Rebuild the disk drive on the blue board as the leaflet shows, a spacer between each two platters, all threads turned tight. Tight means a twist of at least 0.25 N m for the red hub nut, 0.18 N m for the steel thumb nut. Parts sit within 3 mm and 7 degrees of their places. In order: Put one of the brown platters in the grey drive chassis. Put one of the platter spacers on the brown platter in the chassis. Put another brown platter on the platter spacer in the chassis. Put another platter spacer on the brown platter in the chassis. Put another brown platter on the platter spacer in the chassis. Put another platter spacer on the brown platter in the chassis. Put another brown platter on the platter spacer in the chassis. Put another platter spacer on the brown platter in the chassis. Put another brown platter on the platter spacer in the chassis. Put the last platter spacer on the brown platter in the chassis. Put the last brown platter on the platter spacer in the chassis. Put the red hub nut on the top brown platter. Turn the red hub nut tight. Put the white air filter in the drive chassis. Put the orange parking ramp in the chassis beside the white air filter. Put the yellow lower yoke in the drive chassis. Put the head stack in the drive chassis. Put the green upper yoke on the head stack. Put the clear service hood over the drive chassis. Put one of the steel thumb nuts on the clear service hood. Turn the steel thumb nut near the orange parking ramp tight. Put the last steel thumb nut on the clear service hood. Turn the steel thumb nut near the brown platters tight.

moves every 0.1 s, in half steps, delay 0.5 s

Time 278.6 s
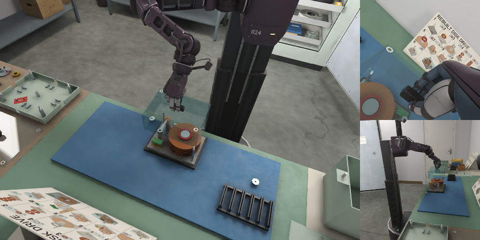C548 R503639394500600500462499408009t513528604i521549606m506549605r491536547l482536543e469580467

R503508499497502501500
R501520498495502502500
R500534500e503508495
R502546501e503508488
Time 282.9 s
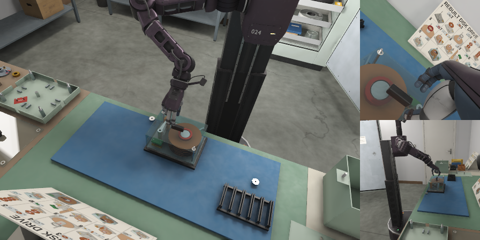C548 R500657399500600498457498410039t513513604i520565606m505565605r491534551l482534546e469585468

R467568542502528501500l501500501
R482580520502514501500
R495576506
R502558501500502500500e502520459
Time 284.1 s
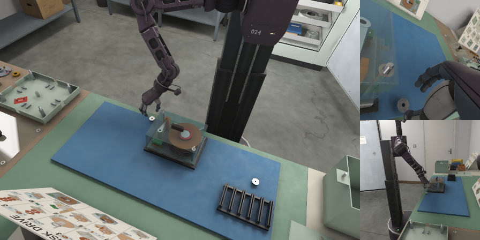C548 R476681427500600500412500452039t513513604i520565606m505565605r492534556l482533550e469588476

R503534499
R502530501
R502526501
R502516501
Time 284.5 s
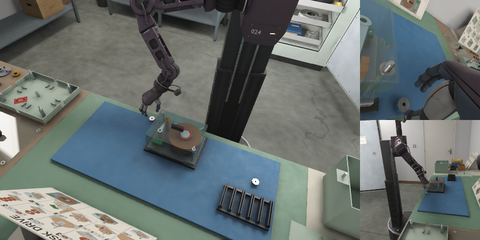C548 R476682427500600500412500452039t513513604i520565606m505565605r492534556l482533550e469588475

R503506499
hold
hold
Rt500505500i500494500m500495500
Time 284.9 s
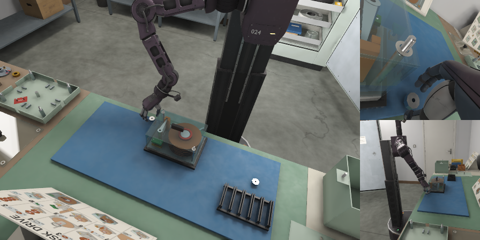C548 R476690427500600500413500451039t513513604i520565606m505565605r492534556l482533550e470592470

hold
Ri500494500m500495500
Rt500504500i500494500m500495500
Ri500494500m500495500
Rt500504500i500494500m500495500
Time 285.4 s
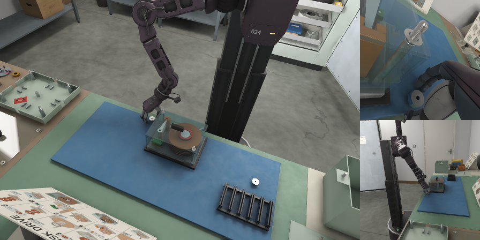C548 R476692427500600500413500451039t513513604i520565606m505565605r492534556l482533550e471594469

Rt500504500i500494500m500495500
Rt500504500i500498499m500495500
Rt500499500i500499499m500497500
Rt500505499i499496499m500499499r500500499
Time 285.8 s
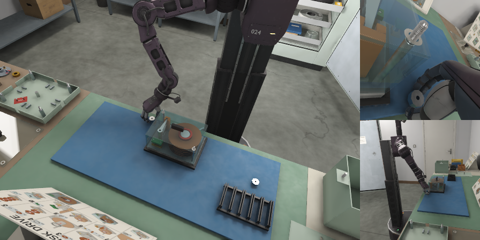C548 R476692427500600500413500451028t513518604i520558606m505559605r492534556l482533550e471594469

Rt501510498i499493499m500497498r500500497l500500498
Ri499494499
Rt501510498i499494498m500496499
Rr500500498l501500498
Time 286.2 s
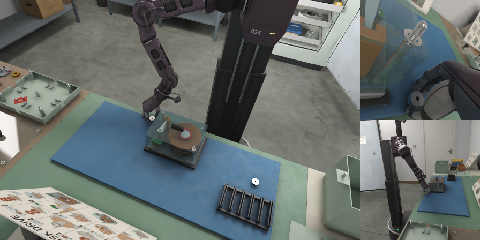C548 R476692427500600500413500451021t513520605i520553606m505554606r492534556l482533550e471594469

Rr500500498
Rr500500498l501500498
hold
R503494499r500500498l500500498
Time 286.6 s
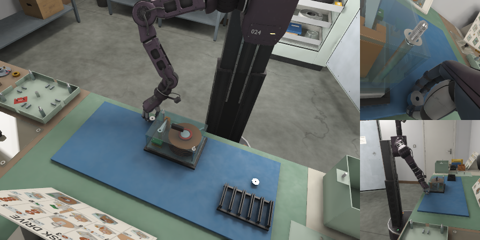C548 R476692427500600500413500451020t513521605i520552606m505553605r492534553l482533549e471594469

R503468499500498500500
R503440499502496501500
R504426495513484502500r500501498l500501499
R509430491521468501500t501511497i499493498l500501499
R512446488529456499500t501512497m500496498l500501499
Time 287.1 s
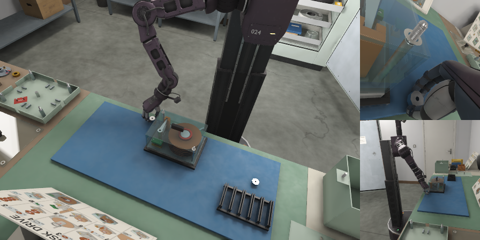C548 R476692427500600500413500451019t512521605i520552606m505553605r492534551l483533546e471594469

R515462487530450497500t501511497r500501499l500501499
R514468485529446494500t501509498i499494499m500497499
R516468485528444493500
R515466487525444490500r499501499
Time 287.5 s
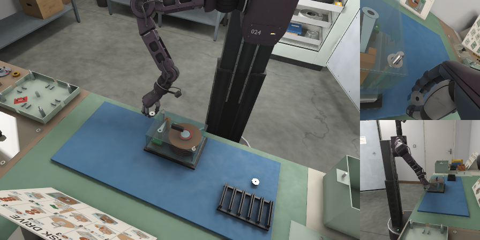C548 R476682427499600503415501447019t512521605i520552606m505553605r492534549l482533545e469588475

R514466489522444486500
R514466489517444484500
R517464488513442482500
R517464488508442479500
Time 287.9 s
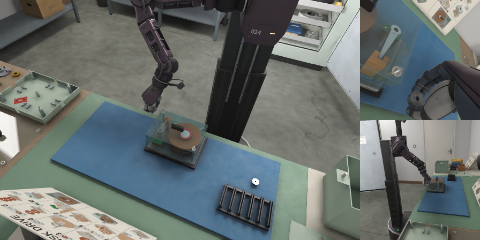C548 R479673425497597523438516423019t512521604i520553606m505553605r492535548l482535543e468584480

R516462490504442478500
R516460490496442476500t502511498i499493498m499495498
R516460490490444475500t502512497i499492497
R518458491483448476500t502513497
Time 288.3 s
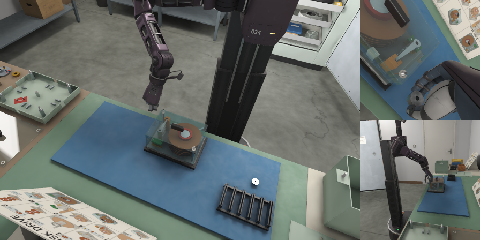C548 R481667423494594535469531410019t512521604i520553606m505553605r491536547l482535543e468582482

R518456491475450477500
R520454492466454484500
R519462493461460488500
R516508494468472493500
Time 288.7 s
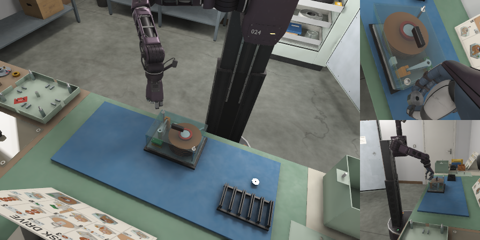C548 R484658421493593535518536408019t513521604i520553606m505553605r491536547l482535543e468580485

R511558496479484497500
R505574498
R501562498497498501500
R502534501
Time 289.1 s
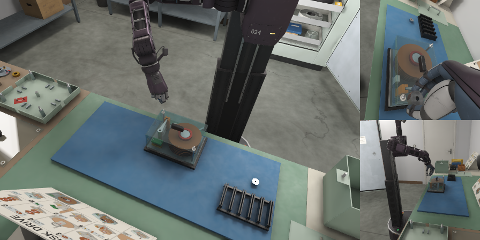C548 R488649418498599517553515417019t513521604i520552606m505553605r491536547l482535543e469579490

hold
Rt501511497i499493498m501496498
Rt501509498i499494498m501497499
hold
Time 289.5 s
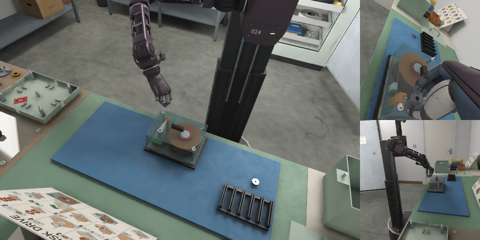C548 R490657417500600500565500424019t513521604i520552606m505553605r491536547l482535543e469580490

hold
R504500497
hold
hold
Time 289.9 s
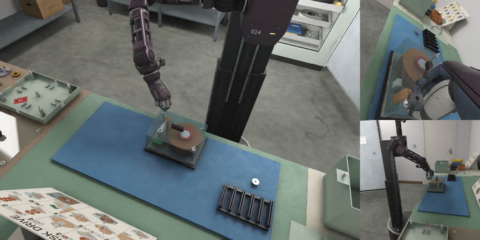C548 R489661417500600500565500424019t513521604i520552606m505553605r491536547l482535543e468580488

hold
R504508497
R504516495503500499500
R504520497
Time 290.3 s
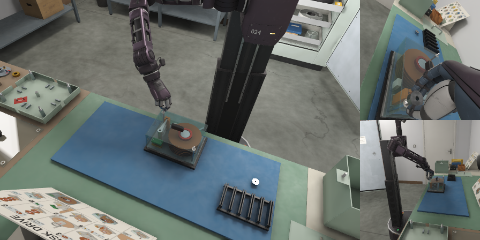C548 R489661417500600500565500424019t513521604i520553606m506553605r491536547l482535543e468580488

R503518499
R504512500
R503504499
Rt501511498
Rt501513497i499493498
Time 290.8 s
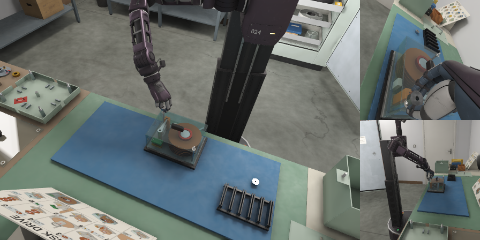C548 R490662417500600500565500424019t513521604i520553606m506553605r491536547l482535543e468581486

R503502499502504501500t501514496m499496498
R503502499502524501500
R502502501500546500500
R502502501500552500500t502513497
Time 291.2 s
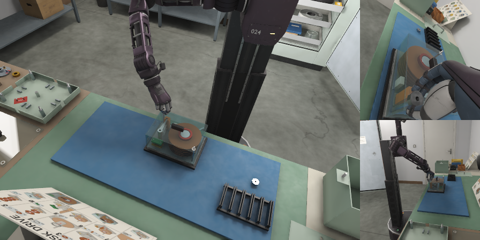C548 R490665417500600501565501424019t513521604i520552605m506552605r491536547l482535543e468582485

R503502499500550500500
R503502499500546500500
R503502499498534499500
hold
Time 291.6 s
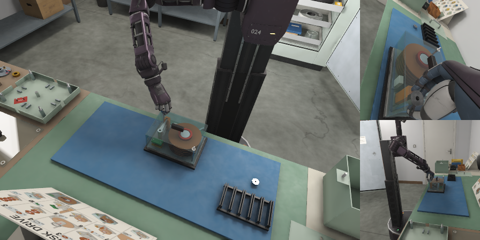C548 R490666417500600502556501417018t512521604i521552605m505552605r491536547l482535543e468581485

hold
Rt504513497i498493498
Rt504512497m500496499
Rt502505499i499497499m500498499
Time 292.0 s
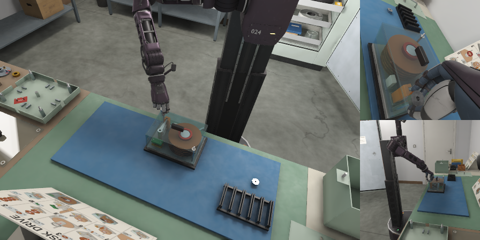C548 R490666417501600502529501404018t511521604i521552605m505552605r491536547l482535543e469581488

Rt500499500i501500500m500501500
Rt500498500i501503500m500503500
Rt500496500i500505500m500505500
R503500499t500496500i500509500m500507500r500499502l500499502
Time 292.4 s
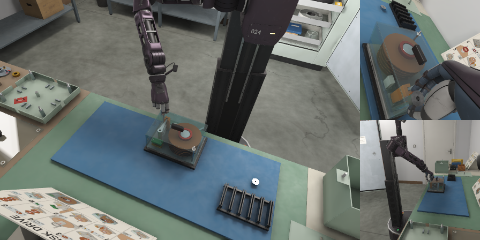C548 R490666417501600501522501403018t511521604i521552605m505552604r491536547l482535543e469581489

Rt501497500i499507500r501497503l500499503
Rt501501500i499504500m500503501r500499505l500499502
Rl501498503
Rr500500502l501499503
R501500498i500499500r500500502
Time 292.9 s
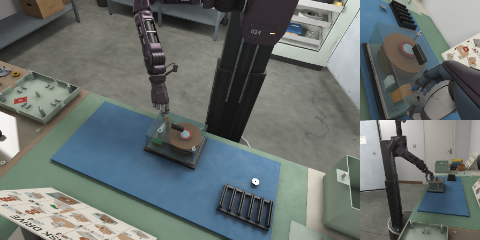C548 R490666417501600501522501403024t512519604i521555605m505555605r491536547l482535543e469581489

R492500489502492501500
R479502474502480501500r500500502l500500502
R502500481500470500500r500500502
R551498509497466501500
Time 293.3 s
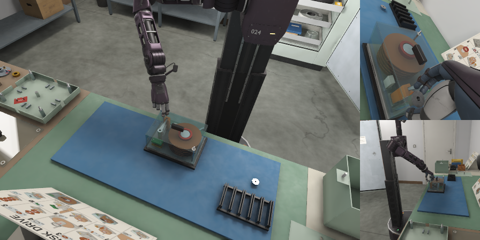C548 R490666417501600501522501403031t512517604i520561606m505561605r491534552l482533546e469581489

R557498538499464502500
R524498551500466500500t506504501
R475500526502466501500t504504500
R439502480500466500500t501501500
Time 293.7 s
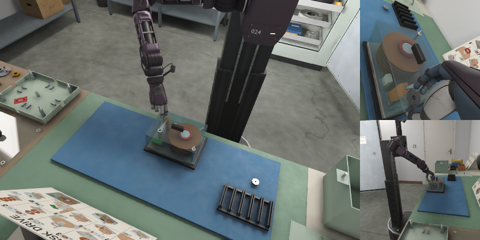C548 R487666414501600502528502404030t512517604i520560606m505560605r491534554l482533549e468581487

R452500448499474497500
R491500445
R536500480m500499499
R565496526
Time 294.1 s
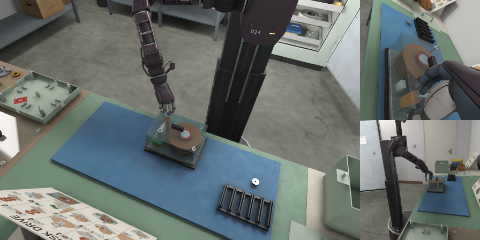C548 R494666420500600501551501414031t512517604i520560606m505560605r491534555l482533550e468581489

R552494554499500502500
R515496558
R470498521t505505500
R441502474t501502500
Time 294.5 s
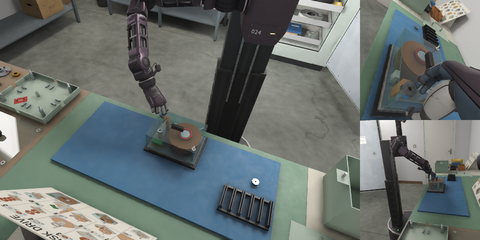C548 R486666413501600501565500424030t513518605i520561606m505561606r491534555l482533550e468582481

R453502445m500499500
R491502445t499500500
R534500479
R565498526
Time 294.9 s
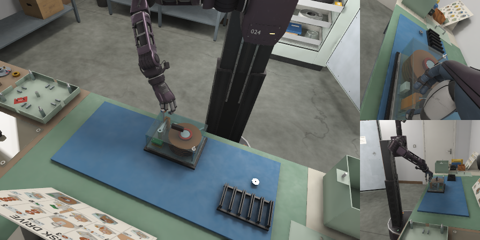C548 R493666420500600501565501424031t512517605i520560606m505561605r491534555l482533550e468581487

R552496554
R515496556t507504500
R468498520t505505500
R440502473t501501500
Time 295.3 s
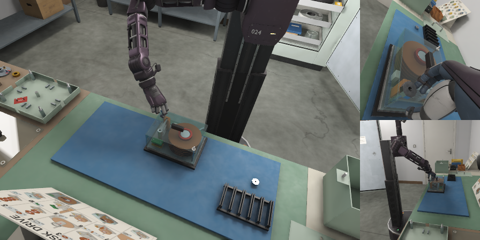C548 R486666414501600501565501424031t513518605i520562606m505561605r491534555l482533550e468582482

R453502445
R491502445m499494499
R534500479m500498500
R566498525
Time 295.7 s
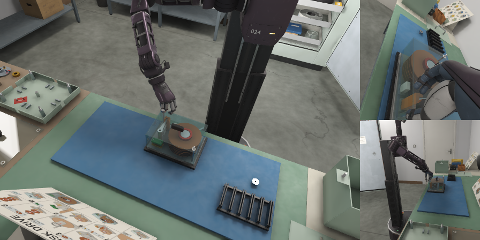C548 R493666420500600501565501424031t512517605i520560606m505561605r491534555l482533550e468581487

R552496554m500501500
R515496556t507504500
R470498521t504505500
R440500473t501502500
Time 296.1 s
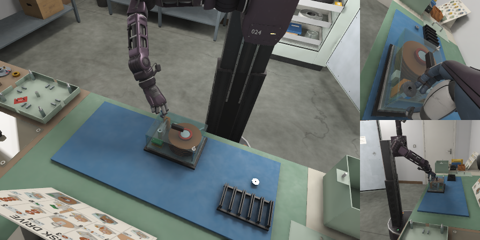C548 R486666414501600501565501424031t513518605i520562606m505561605r491534555l482533550e468582482

R453502445m500499500
R492502443m499494499
R534500479m500498500
R565498526
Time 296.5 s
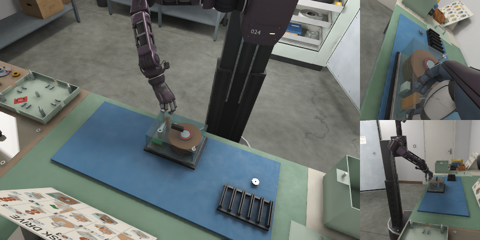C548 R494666419500600501565501424032t511515605i520560606m505560605r491534555l482533550e468581487

R552496554
R515496556
R470498521t505505500
R441500474t501501500
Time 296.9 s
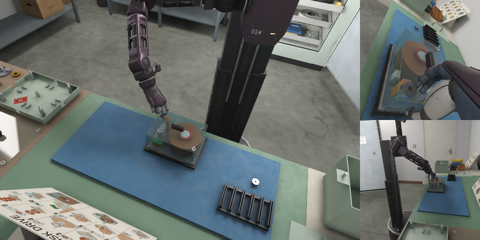C548 R486666414501600501565501424031t513518605i520562606m505561605r491534555l482533550e468583482

R453502445
R489502444e497508454
R534502479
R566498525
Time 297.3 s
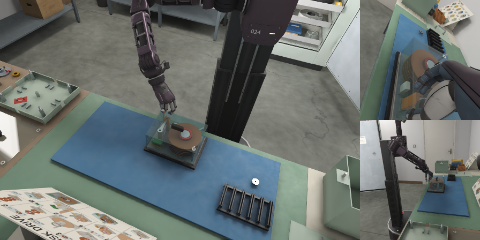C548 R494666419500600501565501424032t511516605i520560606m505560605r491534555l482533550e468581487

R552496554
R515496558e504494548
R470498521t505505500e502500523
R441500474t501502500e499506484
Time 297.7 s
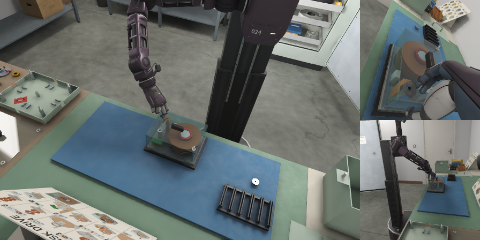C548 R486666413501600501565501424030t513518605i520561606m505561605r491534555l482533550e468582481

R453500445e496508456
R490502442e498506453
R534502479e499502479
R565498526e499498520
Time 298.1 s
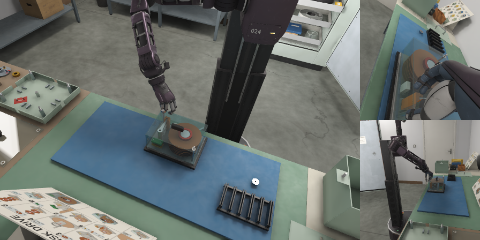C548 R493666420500600501565501424031t512516605i520560606m505560605r491534555l482533550e468581487

R552494554
R515496556t507504500
R470498521t505505499
R440500473t501501500
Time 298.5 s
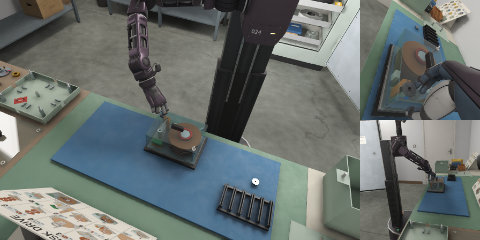C548 R486666413501600501565501424030t513518605i520561606m505561605r491534555l482533550e468582481

R453500445
R490502442
R534502479
R566498525
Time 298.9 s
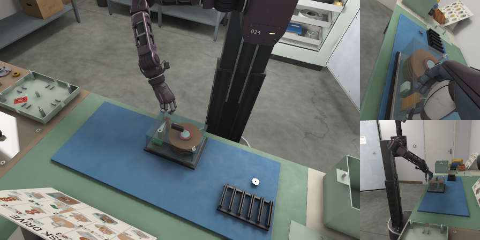C548 R493666421500600501565501424031t512517605i520560606m505560605r491534555l482533550e468581487

R552496554
R515496556
R470498521t504505499
R439500475
